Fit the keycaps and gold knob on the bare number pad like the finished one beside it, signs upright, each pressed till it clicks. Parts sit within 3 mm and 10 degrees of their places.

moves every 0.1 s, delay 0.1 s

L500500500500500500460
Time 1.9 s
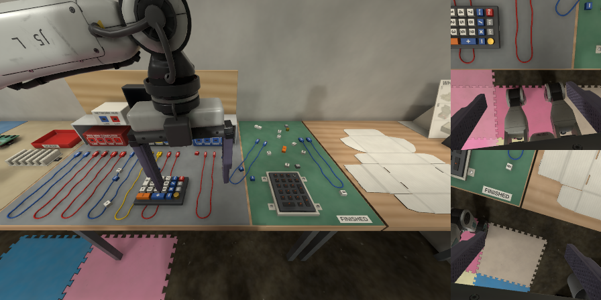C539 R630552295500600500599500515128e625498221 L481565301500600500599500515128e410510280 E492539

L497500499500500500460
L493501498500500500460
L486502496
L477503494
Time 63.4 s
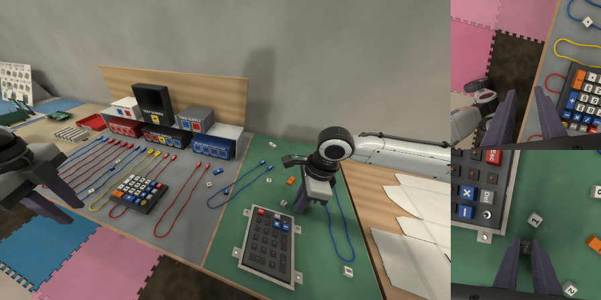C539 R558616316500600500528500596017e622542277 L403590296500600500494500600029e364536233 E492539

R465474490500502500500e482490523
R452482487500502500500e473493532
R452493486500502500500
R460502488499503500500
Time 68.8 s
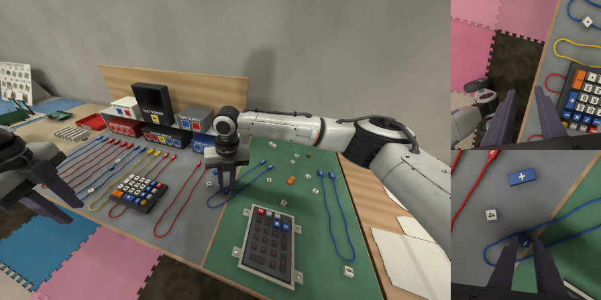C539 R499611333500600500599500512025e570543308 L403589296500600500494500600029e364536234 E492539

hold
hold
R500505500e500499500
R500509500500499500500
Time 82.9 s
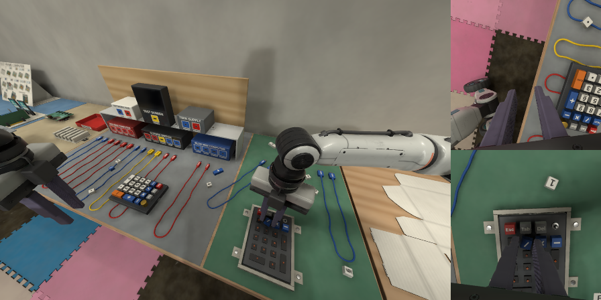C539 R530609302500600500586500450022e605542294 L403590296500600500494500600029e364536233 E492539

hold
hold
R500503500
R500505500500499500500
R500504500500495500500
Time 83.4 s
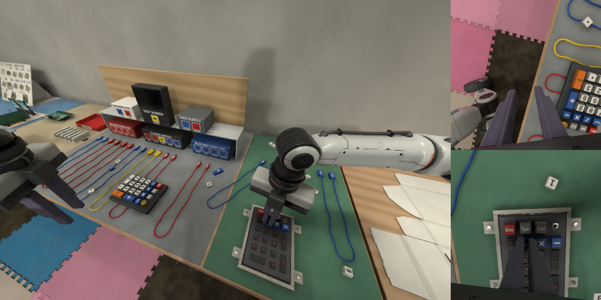C539 R530609302500600500586500450007e605542294 L403590296500600500494500600029e364536233 E492539

R500504500500491500500
hold
R500504501500498500500e501498500
R501505501
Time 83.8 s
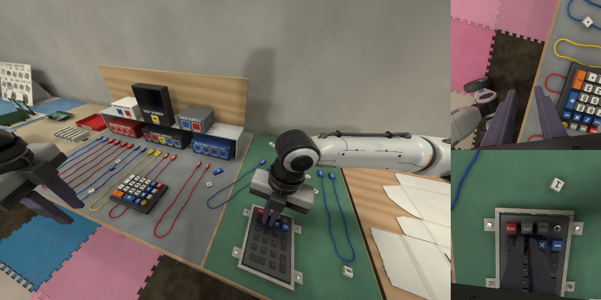C539 R530610302500600500590500457007e605542294 L403590296500600500494500600029e364536234 E492539

R501508501
R501510501
R501513501
hold
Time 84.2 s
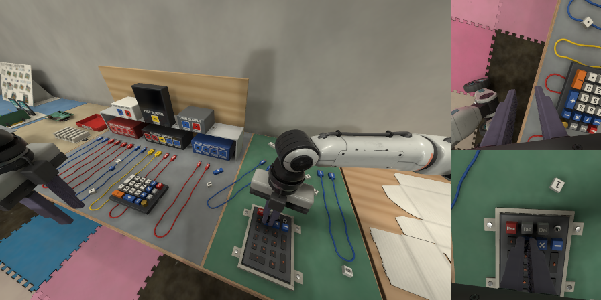C539 R530610303500600501590500457007e605541295 L403590297500600500494500600029e365536234 E492539

hold
R501504501
R501495501499499500520
R502489503500496500500
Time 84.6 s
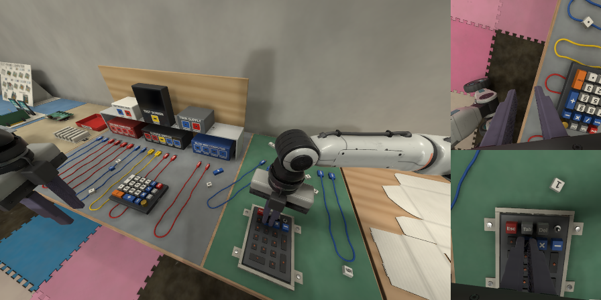C539 R530609302500600500591500457007e605541294 L403590296500600500494500600029e365536233 E492539

R505486506500493500500
R513485515499486500500
R522485527499478500500
R531487537498470500500
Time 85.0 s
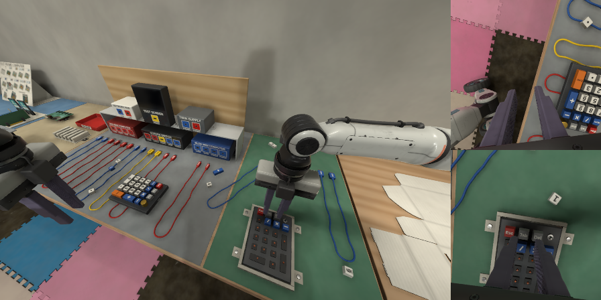C539 R534603307500600499596500473027e607539293 L403589296500600500494500600029e365536233 E492539

R537489545498463500500
R538492547498458499500
R538495546498455499500e500496499
R537497545498453498500e497496503
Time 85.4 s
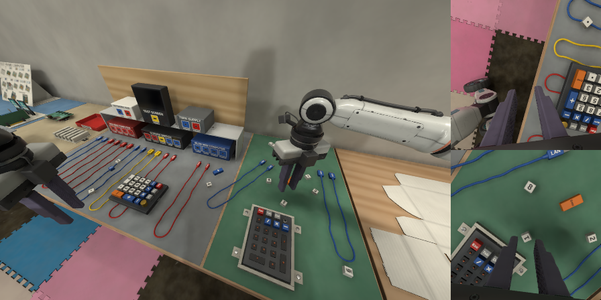C539 R549599326501600495596501529027e611538289 L403589296500600500494500600029e364536233 E492539

R537499544498452497500e493497506
R536501545499451497500e491498508
R537502545499451496500e489498509
R537503545500451496500e489497509
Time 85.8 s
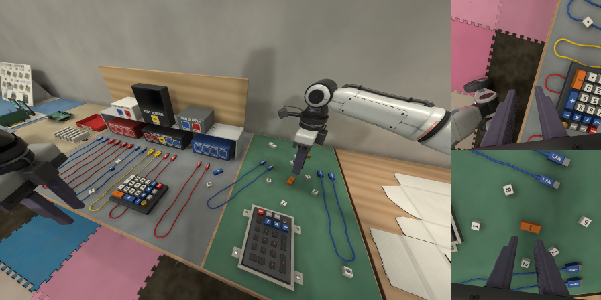C539 R565599345507600494553501585027e609537291 L403590296500600500494500600029e364536233 E492539

R537504547501451496500
R538505548501451496500
R539510548501454496500
R539513548502458496500
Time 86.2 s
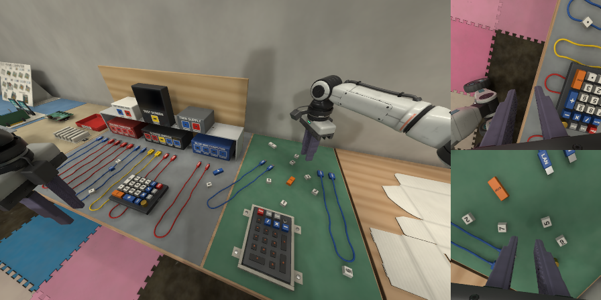C539 R582601365513599501484501599027e604536295 L403590296500600500494500600029e364536233 E492539

R533516542503465497500
R525518534503472498500
R515517522502481498500
R507514511502488498500
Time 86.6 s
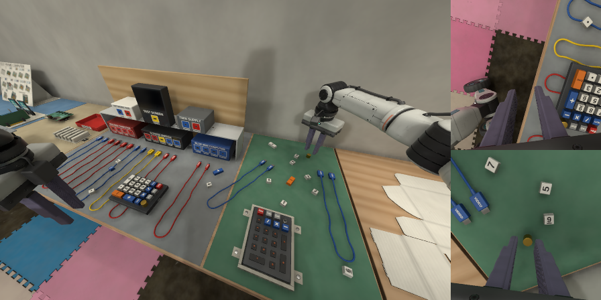C539 R594607380513599508444500583027e596539300 L403590296500600500494500600029e364536233 E492539

R502508504
R501502502501498499500
hold
hold
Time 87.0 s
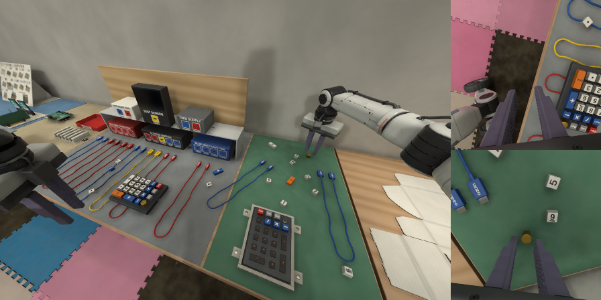C539 R596610383513598511435500576027e595541300 L403590296500600500494500600029e364536233 E492539

R500507501
R501512501
R500512500
R500507500
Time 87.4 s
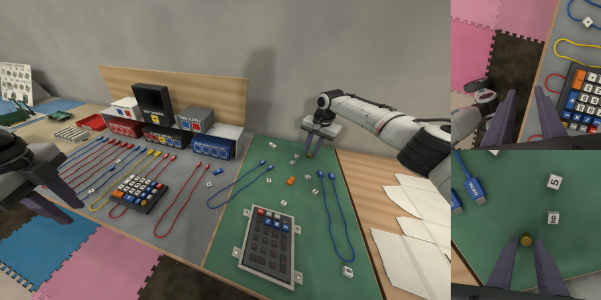C539 R596613383513598511435500576027e594542301 L403590296500600500494500600029e364536233 E492539

R499503500
hold
hold
R500500500500500500473
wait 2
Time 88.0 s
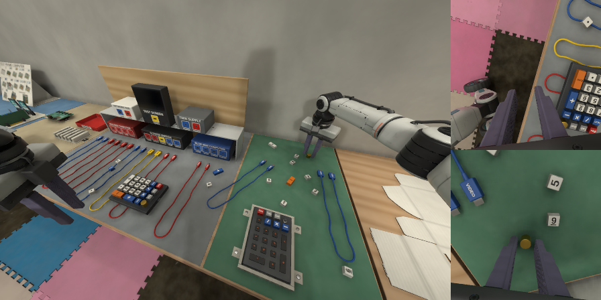C539 R596615383513598512435500576027e594543301 L403590296500600500494500600029e364536233 E492539

hold
hold
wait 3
R500495500
R500489499
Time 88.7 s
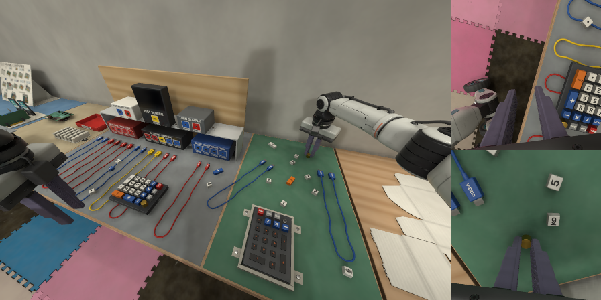C539 R596615383513598512435500576015e594543301 L403590296500600500494500600029e364536233 E492539

R496482493500501500500e510488496
R490478485500503500500
R481479471500507500500
R473482460499510501500
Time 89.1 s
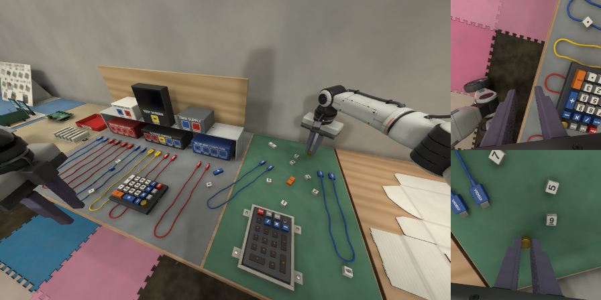C539 R594608380514598512436500577015e599539298 L403590296500600500494500600029e364536233 E492539

R468485452499513501500
R465489446499516501500
R463492444499520501500e514495487
R462494444498523501500
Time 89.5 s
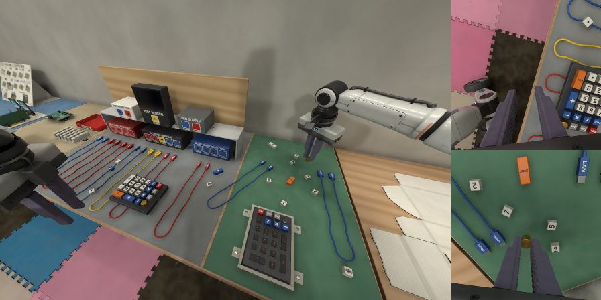C539 R583602363516598510449499586015e610537290 L403590296500600500494500600029e364536233 E492539

R463497444498527501500
R463498445499528501500
R462501444499527501500
R462502445498525501500
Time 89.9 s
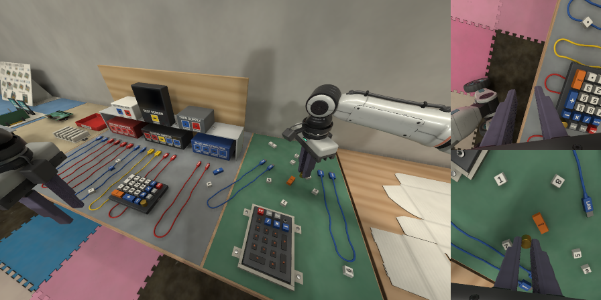C539 R565599336518598504488499599015e613536288 L403589296500600500494500600029e364536234 E492539

R464504448498522501500e491499508
R467506452499519501500
R473507460499515501500
R479508470499512501500
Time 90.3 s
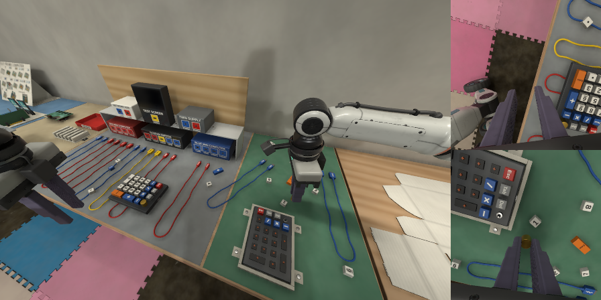C539 R550600314517598498520499598015e610536290 L403589296500600500494500600029e364536234 E492539

R486508481499508501500
R492507489499504500500
R497504496499502500500
R499502499
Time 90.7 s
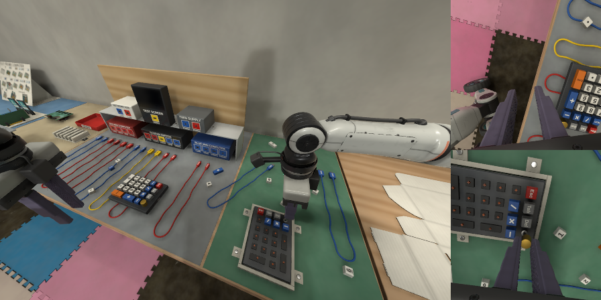C539 R544603305516599495532499595015e607537293 L403589296500600500494500600029e365536234 E492539

hold
hold
R500503500
R501507499
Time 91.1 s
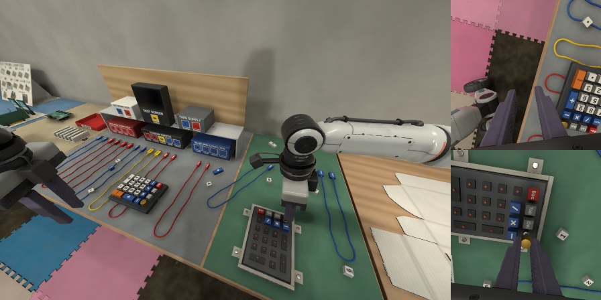C539 R544604304516598494533500594015e607538293 L403589296500600500494500600029e364536234 E492539

R501509499
R500508500
R499506501
R500504500500500500510
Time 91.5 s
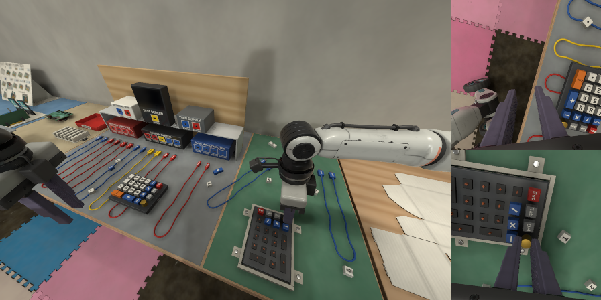C539 R544607304516598494533500594015e607539293 L403589296500600500494500600029e364536234 E492539

R500502500500500500506
hold
hold
hold
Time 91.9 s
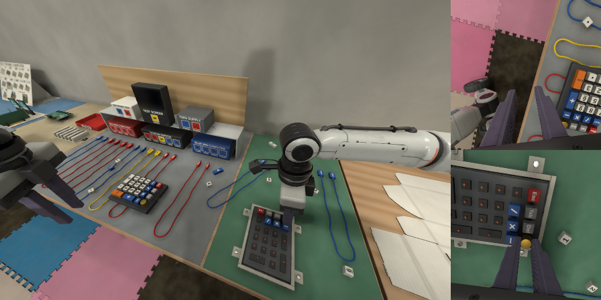C539 R544608304517598494533500594025e607540293 L403589296500600500494500600029e364536234 E492539

hold
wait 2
R500494500
R500490500501500501500
R499494500502500505500
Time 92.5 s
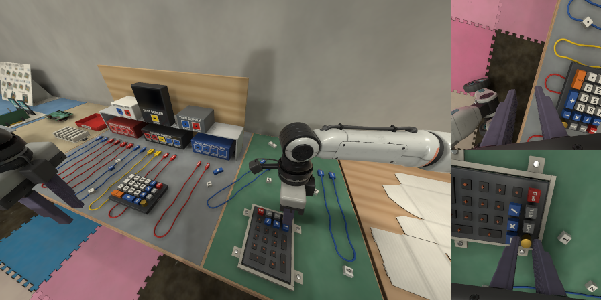C539 R544607304517598494533500594021e607539293 L403589296500600500494500600029e364536234 E492539

R499500500503500509500
R499503500503500510500
R499504500503500510500
R499503500502500506500
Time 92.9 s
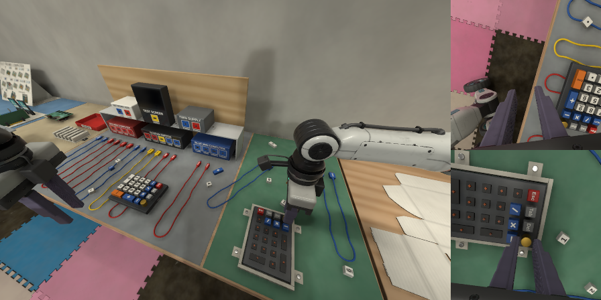C539 R544606304506600498533500594021e613539288 L403589296500600500494500600029e364536234 E492539

R500500501501500502500
hold
R500500500500500500487
hold
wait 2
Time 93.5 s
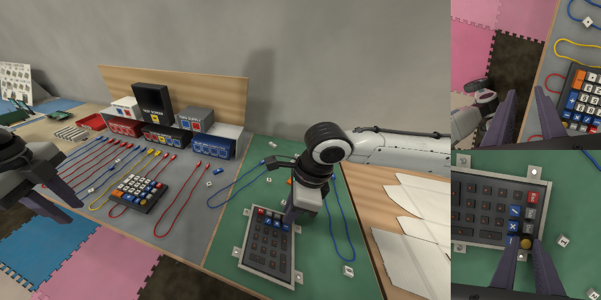C539 R543607304500600500533500594021e616540284 L403589296500600500494500600029e364536234 E492539

hold
hold
hold
R500504500
R500507500
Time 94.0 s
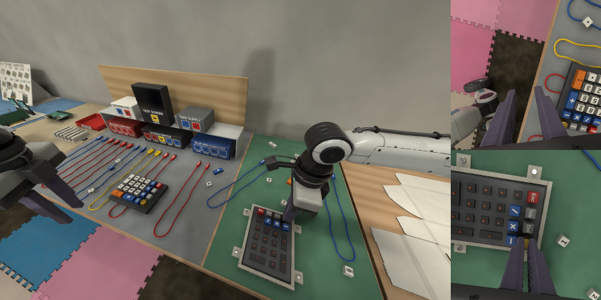C539 R544607304500600500533500594007e616540284 L403589296500600500494500600029e364536234 E492539

R500507500
R500508500
R500511500
R500513500
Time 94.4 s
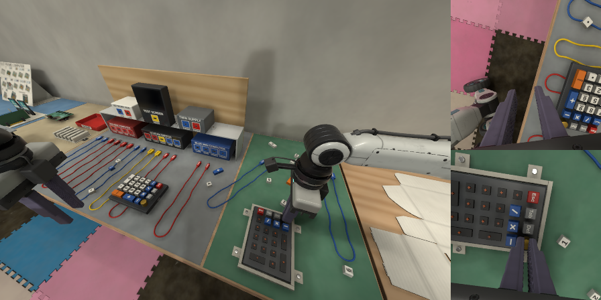C539 R544608304500600500533500594007e616541285 L403589296500600500494500600029e365536234 E492539

R500513500
hold
hold
R500504500
R500495500500500501521
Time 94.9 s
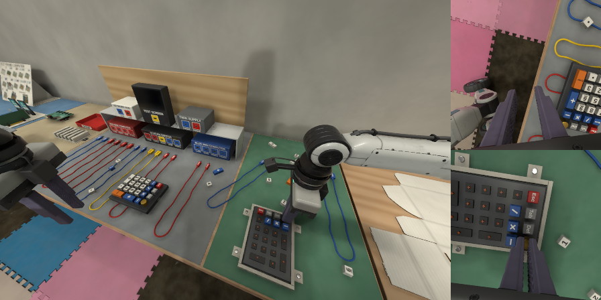C539 R544608304501600500533499594007e616541285 L403589297500600500494500600029e365536234 E492539

R501489502500499500500
R503486507500496500500
R508487518500493499500e501490500
R515487530500490498500
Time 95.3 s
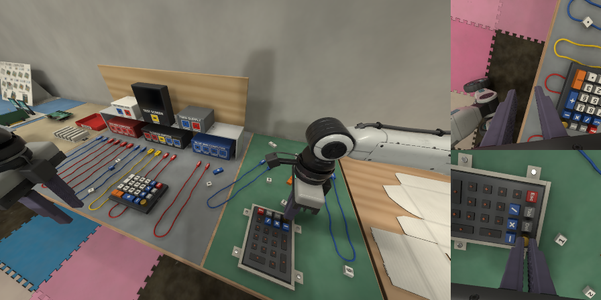C539 R544604305500600500531500595007e616540284 L403589296500600500494500600029e365536234 E492539

R521489543500486497500
R526491552500482497500
R528494557500478497500
R529497559500475496500
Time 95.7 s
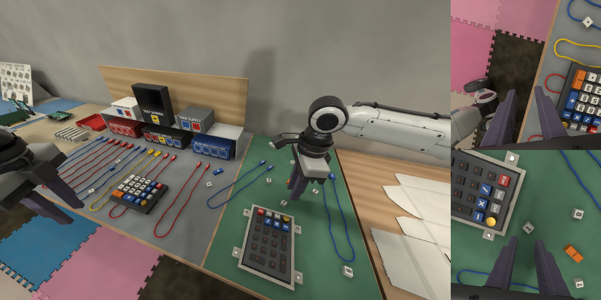C539 R553600322503600499511500599028e615537285 L403590296500600500494500600029e364536233 E492539

R530500560501472495500
R530502561502469494500e484497514
R530504561503470495500e484496513
R529506560504473496500
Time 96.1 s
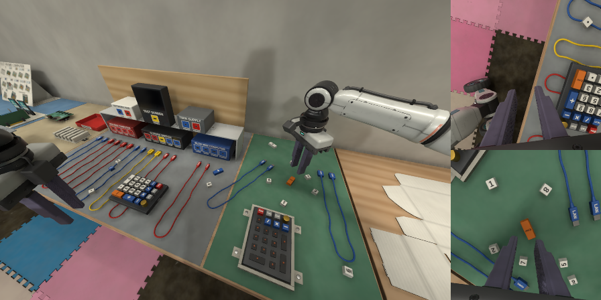C539 R564599345508600501476501597028e609537291 L403590296500600500494500600029e364536233 E492539

R529510558503476496500
R527514555503479496500
R522517546503484497500
R516518535503488498500
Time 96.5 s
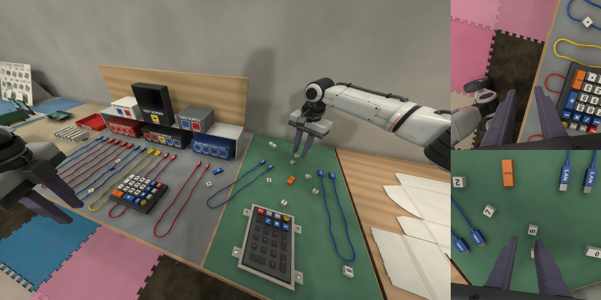C539 R576602370511599507441501580028e599537298 L403589296500600500494500600029e364536234 E492539

R509517521503491499500
R504514510502494499500
R501508504
hold
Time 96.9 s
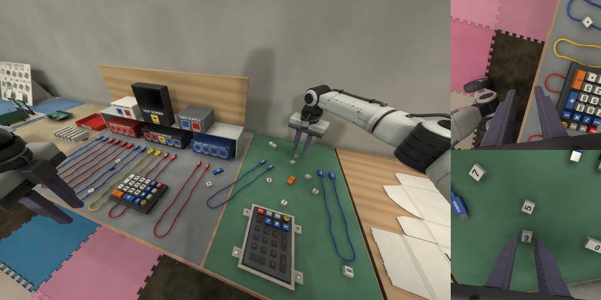C539 R582610383512599512428500569028e592541302 L403589296500600500494500600029e364536234 E492539

hold
hold
R500510500
R500518499
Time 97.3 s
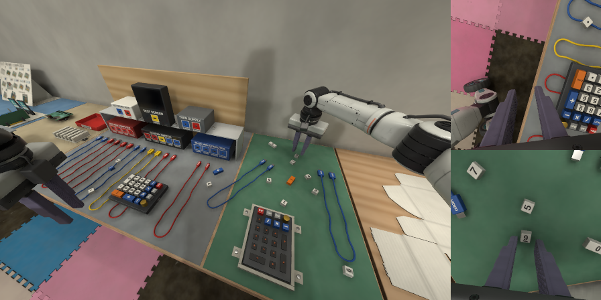C539 R582611383512599512427500569028e592541302 L403589296500600500494500600029e364536234 E492539

R500516499
R500508500
R500503500
hold
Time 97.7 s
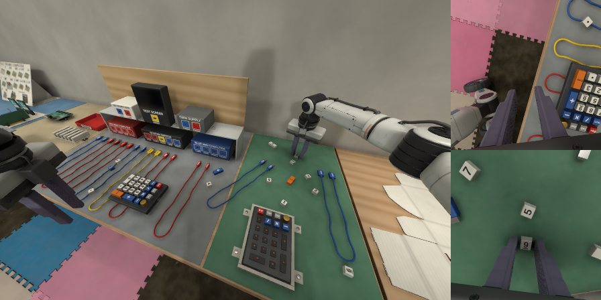C539 R582617383512598512427500569028e592544302 L403589296500600500494500600029e364536234 E492539

R500501500500499500472
hold
R500500500
hold
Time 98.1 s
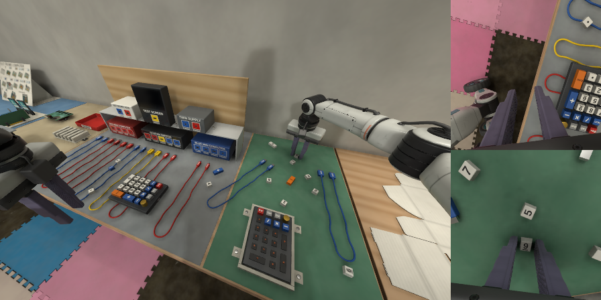C539 R582617383512598512427500568019e592544302 L403589296500600500494500600029e364536234 E492539

hold
hold
R500494500
R499487498500501500500
R495479490500505500500e511487494
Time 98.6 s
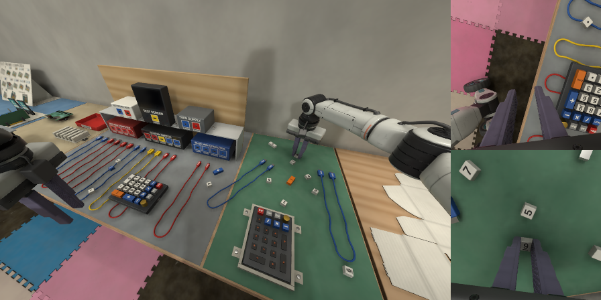C539 R582616383512598512427500568017e592544302 L403589296500600500494500600029e364536233 E492539

R488474479500511500500e518483490
R480475464500521500500
R474480451499530501500
R471484447499539501500
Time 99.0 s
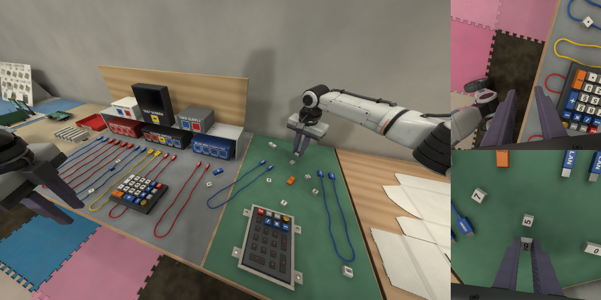C539 R577607374514598511440500580017e599538298 L403590296500600500494500600029e364536234 E492539

R471489446499545501500
R471493447499549501500
R471495447499551501500e502500499
R471497446498551501500e502500499
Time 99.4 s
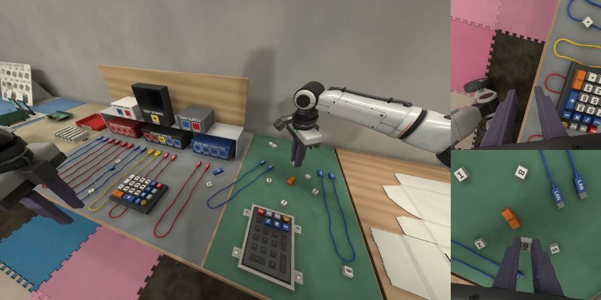C539 R565601351517598502499498600017e604537295 L403590296500600500494500600029e364536234 E492539

R470499446498551501500e503502498
R470501446498551501500e504497497 Le501501500
R470501446499552501500e507488494
R470502446499552501500e508486493
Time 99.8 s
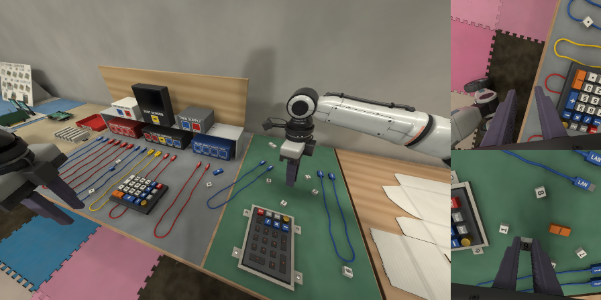C539 R552600328513599489568499573017e606537293 L403590296500600500494500600029e364536233 E492539

R470504446499551501500e508492493
R470507448498550502500e507504494
R474510454498544502500e506511495
R479511463499535501500e504508497
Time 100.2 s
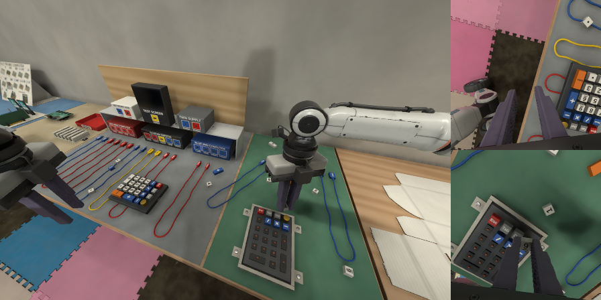C539 R540602305502599484600499507017e609534291 L403589296500600500494500600029e365536233 E492539

R486511477499524501500
R492510489499515501500
R497506496
hold
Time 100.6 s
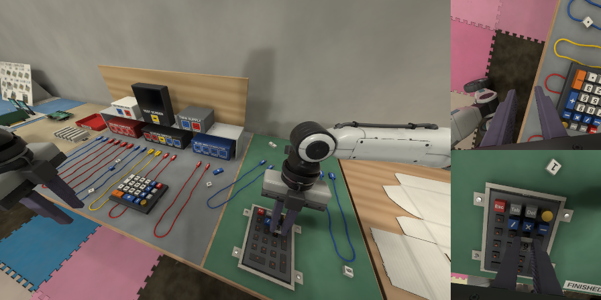C539 R534606294495599484595500470017e611537290 L403589296500600500494500600029e365536233 E492539

hold
R500504500500500500500
R500507500
R500508500
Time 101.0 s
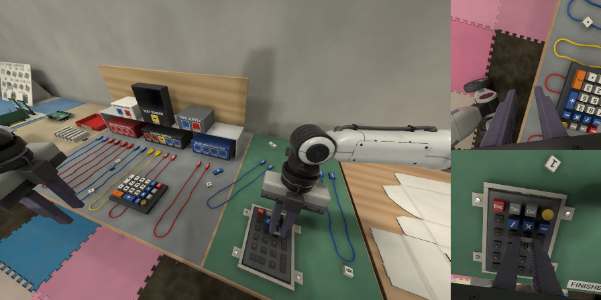C539 R533607294494598483594500467017e611537289 L403589296500600500494500600029e364536233 E492539

R500508501
R500507501
R500504500500500500510
R500502500500500500505
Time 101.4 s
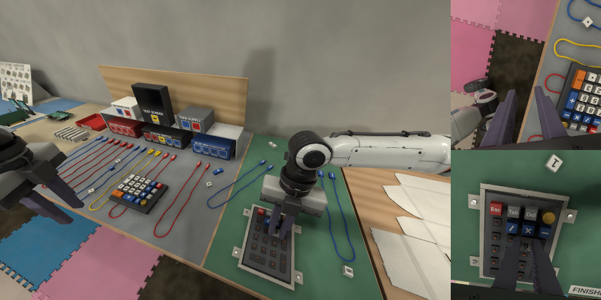C539 R533611294494598483594500467017e611539290 L403589296500600500494500600029e364536233 E492539

hold
hold
hold
hold
